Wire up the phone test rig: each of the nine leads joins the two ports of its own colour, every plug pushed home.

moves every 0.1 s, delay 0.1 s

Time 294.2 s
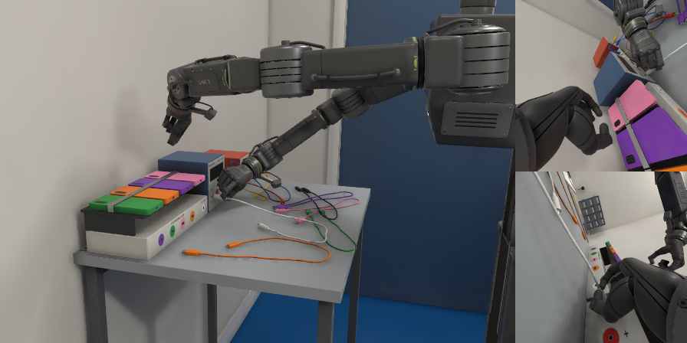C513 R476594578436575482473456414000t518532589i517546590m506537553r492536548l481535543e567527608 L446552556458590504491500400006t514474590i515448591m505464562r492466556l482467550e511504479

R495501506
R495500505
hold
hold
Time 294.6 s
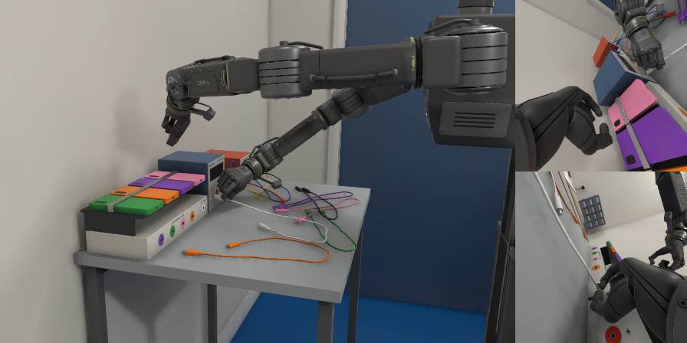C513 R476595578436575482473456414000t517531590i517546590m506537553r492536548l481535543e567528609 L446552557458591504491500400006t514474590i515448591m505464562r492466556l482467550e511504479

hold
hold
R496498504
R497498504
R500497503
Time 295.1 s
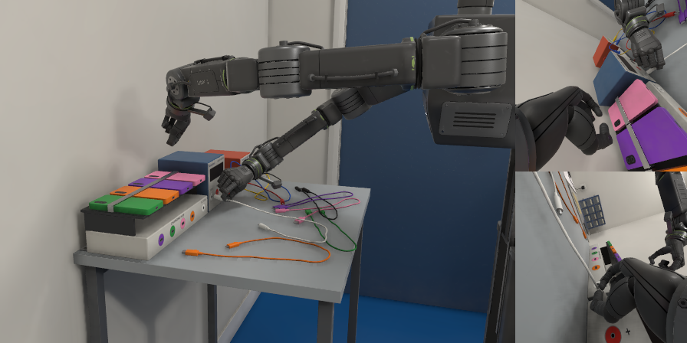C513 R476594578436575482473456414000t517531590i517546590m506537553r492536548l481535543e567527609 L446552557458591504491500400006t514474590i515448591m505464562r492466556l482467550e510504479

R502497501
R504497500
R507498497
R508498497t500504499i500496498
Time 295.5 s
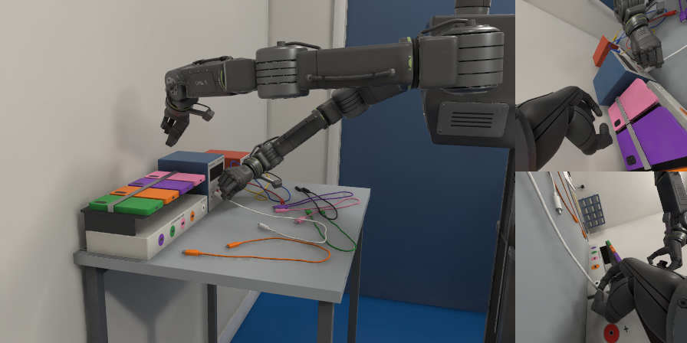C513 R477594579436575483472456414000t515532590i516545592m506537553r492536548l481535543e569527611 L445553557458591504491500400006t514474590i515448591m505464562r492466556l482467550e510504478

R507497497t500502500i500498499m500500501
R504498498t500502499m500500502r500500501l501500501
Rr500500502l501499502
Rm500500502r500499502
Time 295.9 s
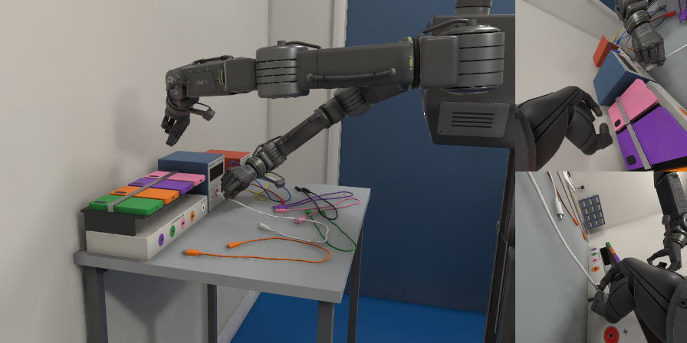C513 R478594578436575483472456414000t515531590i516546592m506537555r492535549l482534545e570526612 L445553557458591504491500400006t514474590i515448591m505464562r492466556l482467550e510503478

hold
hold
R501500498500500499500
R500501498499499497500
R499504497499498496500
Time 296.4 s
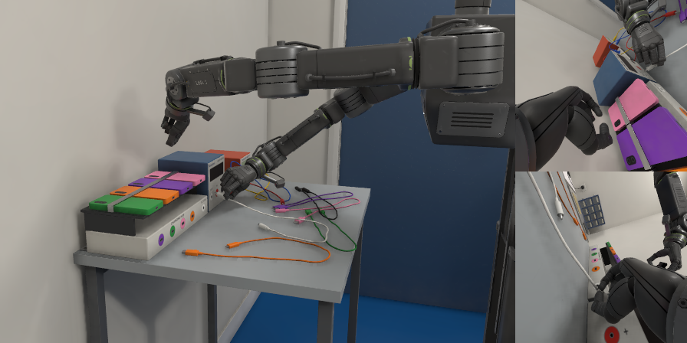C513 R478594578437576482472456415000t515531590i516546592m506537556r492535550l482534545e570526611 L446553557458591504491500400006t514474590i515448591m505464562r492466556l482467550e510503478

R498505496498498494500
R498505496498498495500
R499502497499499496500
R500501497
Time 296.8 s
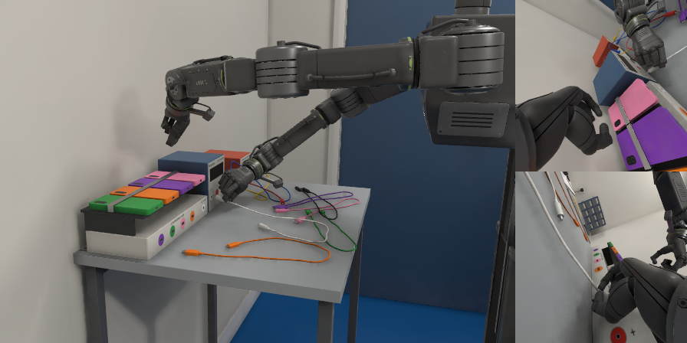C513 R477596577442579479471456415000t515531590i516546592m506537556r492535550l482534545e566526609 L445553557458591504491500400006t514474590i515448591m505464562r492466556l482467550e510504478

hold
hold
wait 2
R500499499
R499498500
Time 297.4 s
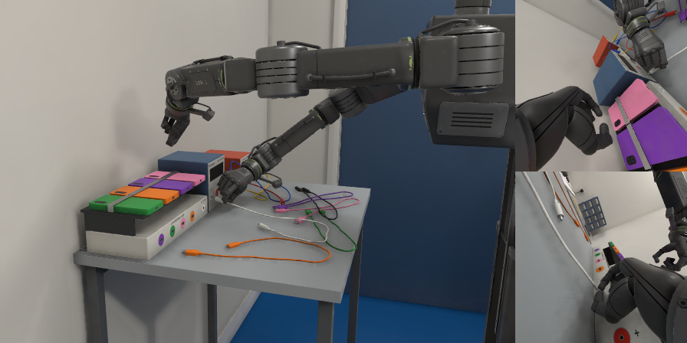C513 R477596577443579479471456415000t515531590i516546592m506537556r492535550l482534545e566526608 L445553557458591504491500400006t514474590i515448591m505464562r492466556l482467550e510503478

R498498500
R498499500
R499499500
hold
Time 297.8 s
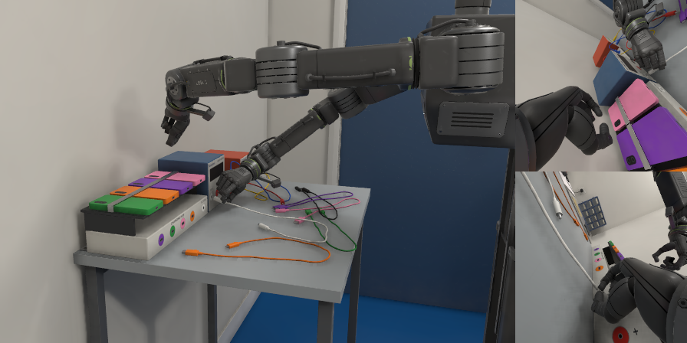C513 R476596577443579479471456415000t515531590i516546592m506537556r492535550l482534545e565527608 L445553557458591504491500400006t514474590i515448591m505464562r492466556l482467550e510503478

R500497499
R501496499
R501495500
R502495500
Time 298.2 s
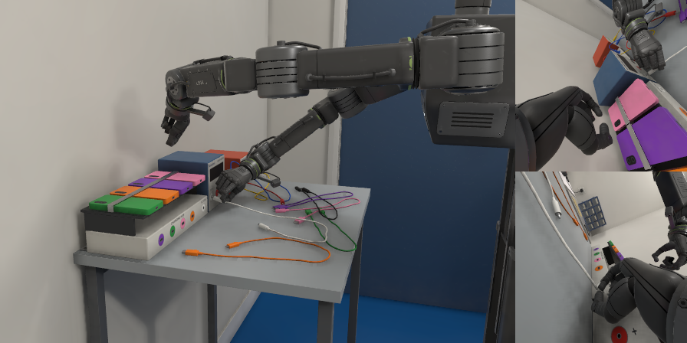C513 R476595578443579479471456415000t515531590i516546592m506537556r492535550l482534545e565526608 L445553557458591504491500400006t514474590i515448591m505464562r492466556l482467550e510503478

R501495500
R501495500
R501495500
R501495501
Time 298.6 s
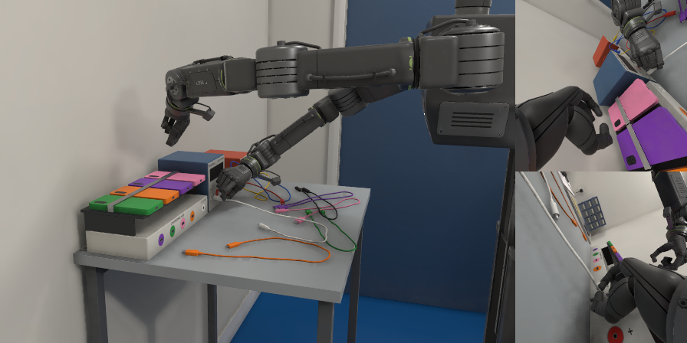C513 R476594578443579479471456415000t515531590i516546592m506537556r492535550l482534545e566525609 L445553557458591504491500400006t514474590i515448591m505464562r492466556l482467550e510504478

Ri500497498m500499501r500500501
hold
R501498499t499504499
Rt500505498i501496498m500500499r500500499
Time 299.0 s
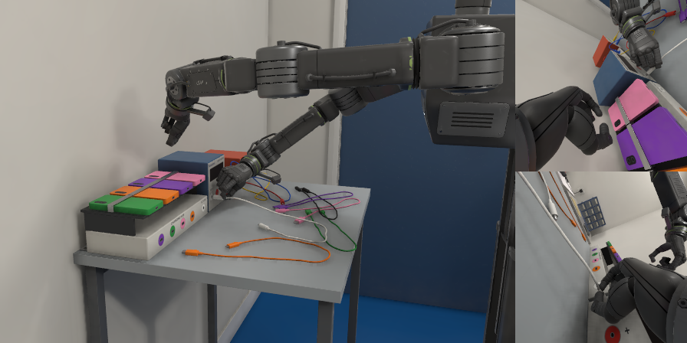C513 R476594578443579479471456415000t515531590i516546592m506536557r492535551l482534545e566525609 L446553557458591504491500400006t514474590i515448591m505464562r492466556l482467550e510504478

Rm500501498r500501498l500501499
Rt500503499i500497499
Ri500497498m499500500r499500500
Rm500500501r500500501l500500501
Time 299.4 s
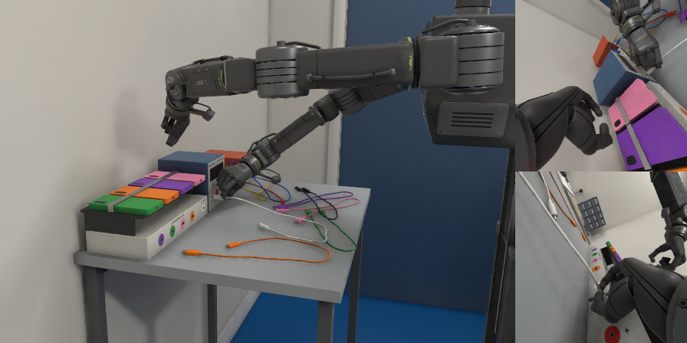C513 R476594578443579479471456415000t515531591i515546592m506537555r492535549l482535544e566525609 L446553557458591504491500400006t514474590i515448591m505464562r492466556l482467550e510504478

Ri501496498
Ri501497498
R500499499500500501500
R500500499501501503500e499501498
R500500499502502505500
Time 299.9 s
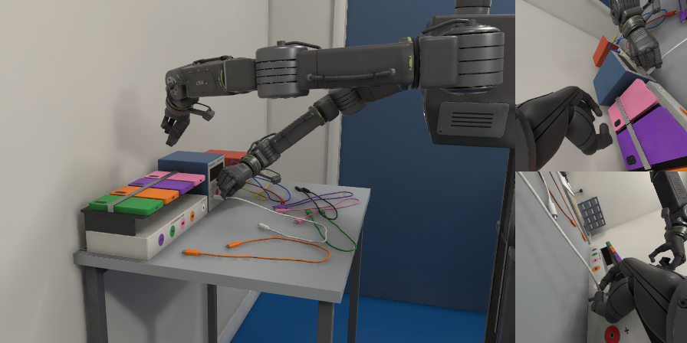C513 R476594578442579479471456415000t515531591i516546592m506537556r492535550l482534545e566525609 L445553557458591504491500400006t514474590i515448591m505464562r492466556l482467550e510504478

R501500499502502507500i500496498
R501499499502502507500
R500499499502502507500t500504498
R500499500t500503499
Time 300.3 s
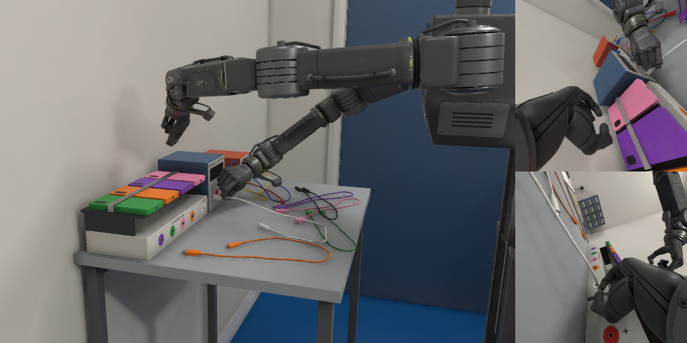C513 R476594578435574483473456414000t515531591i515546592m506537556r492535550l482534545e568526610 L446552557458591504491500400006t514474590i515448591m505464562r492466556l482467550e510504478

R500499500501501503500
Rt500504498
Ri501495498m500500499r500500499l500500499
Rt500505497i501495497
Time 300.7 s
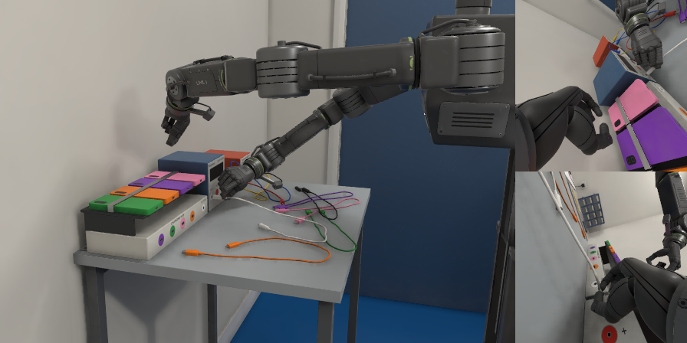C513 R476594578433573484473456414000t515531591i516546592m506537556r492535550l482534545e569527611 L446552557458591504491500400006t514474590i515448591m505464562r492466556l482467550e510504478

Rt500506497i501494497m500500498r500500498l500500498
Rt500507496i501493496m500500498
R499499500t500508496r499501498l500501499
R497499500i502492496
R496499502m500500499
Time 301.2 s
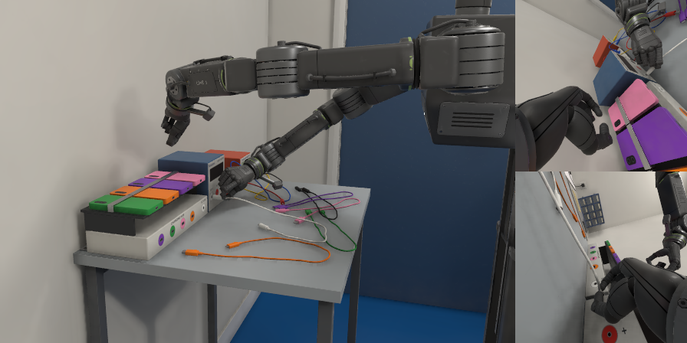C513 R476594578433573484473456414000t515531590i516546592m506537554r491536548l481535543e569527610 L446552557458591504491500400006t514474590i515448591m505464562r492466556l482467550e510504478

R495500503
R494500502
R494501501
R494500500
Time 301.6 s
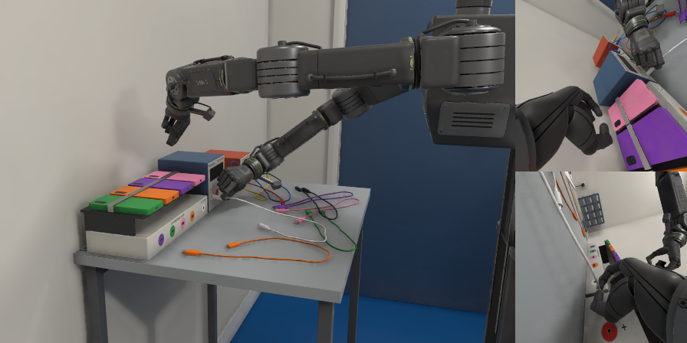C513 R475594579433573484473456414000t516532590i518545592m506537553r491536547l481535543e568528609 L446552557458591504491500400006t514474590i515448591m505464562r492466556l482467550e510504478

R494499499
hold
hold
hold
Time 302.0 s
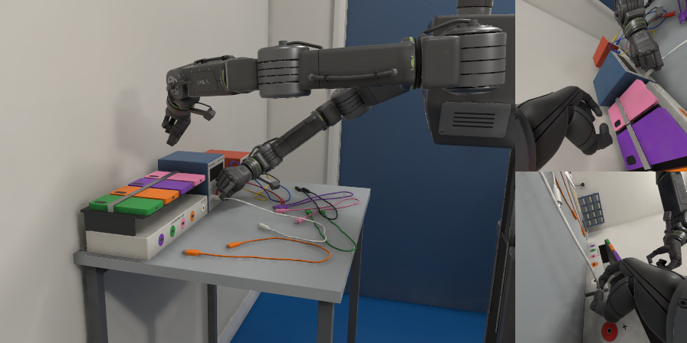C513 R474594579433573484473456414000t517532590i518545592m506537553r491536547l481535543e567528608 L446552557458591504491500400006t514474590i515448591m505464562r492466556l482467550e510504479

R497499501
hold
hold
R498499500t499506497i499494496 L506503497500502500500
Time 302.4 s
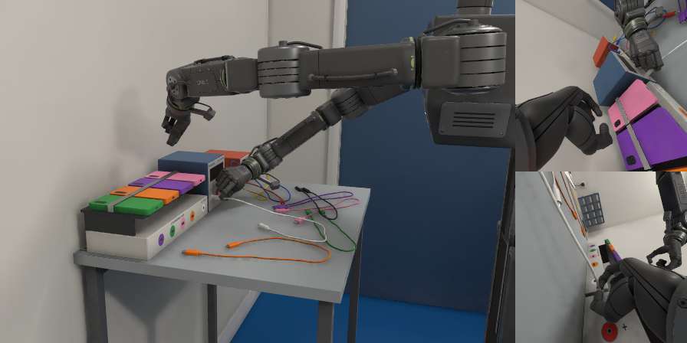C513 R474594579433573484473456414000t517532590i518545592m506537553r491536547l481535543e567528608 L446552557458591504491500400006t514474590i515448591m505464562r492466556l482467550e510504479

R500499500t498502499i498498498m500500504r501498502l500500501 L513508496501505501500
R501499499t498496501i497505500m499499508r501498506l501499503 L526517492502510502500
R503498498t498494501i497507500m499500507r500498507l501498506 L538526489503515503500
R503498498t499493502i498507501m500500505 L550533486504520504500
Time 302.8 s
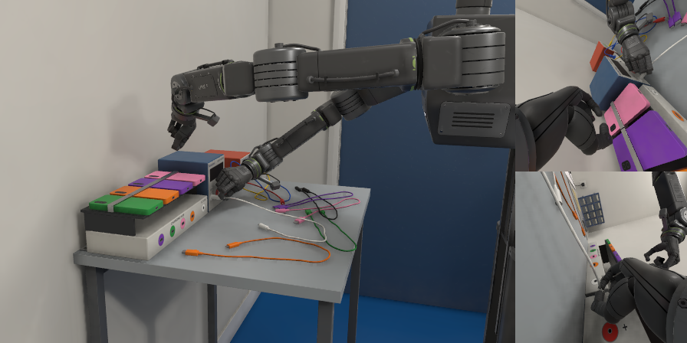C513 R474594579433573484473456414001t515529590i516549591m505536559r492534552l482534546e568528609 L452557555456590509482501402006t514474590i515448591m505464562r492466556l482467550e508506469

R505497498i498506501m500500502r500500503 L558537484504523505500e498522453
R511492499t500499501m500500502 L563540483504524505500e502525456
R517486499500501500500i500500501 L564541483504524505500e505528463
R518480499501505499500t500501500i500499500l500499501 L564541483504525505500e508532467
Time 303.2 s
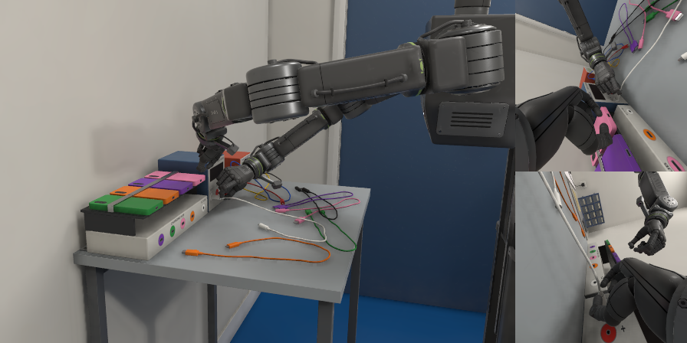C513 R478591579433573485472456414007t514526591i515554592m505537562r492534555l482533549e571526612 L474572550455585527454503412006t514474590i515448591m505464562r492466556l482467550e508513454

R515475498501510497500 L564541483505525505500e511535471
R508471495502518495500 L563541484505525505500e513536475
R502467492503524493500 L560540484504524504500
R497466490504529491500 L554536486504521504500
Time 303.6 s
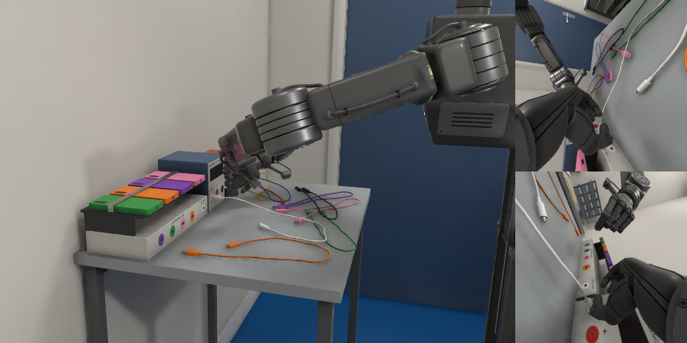C513 R480582578436577501452461422006t515526591i515554592m505537562r492534555l482532550e579522619 L495586546461581543430504428006t514474590i515448591m505464562r492466556l482467550e512524444

R494465490504532490500 L545530488503518503500
R492464490504533490500 L534522491502513503500
R491464491504534490500 L523514494501509502500
R490466491504534491500 L513507496501505501500
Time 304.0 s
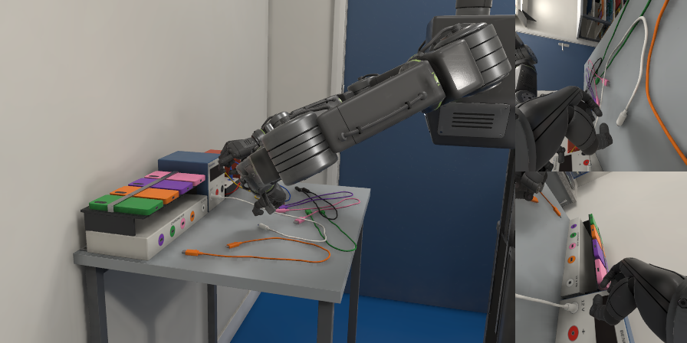C513 R478572576449583523425470441006t515526591i515554592m505537562r492534555l482532550e579526618 L505593543464579550421503439006t514474590i515448591m505464562r492466556l482467550e515532441

R488470490504534491500 L506503498
R484475488503534490500
R481481485502535490500
R478489483500535490500
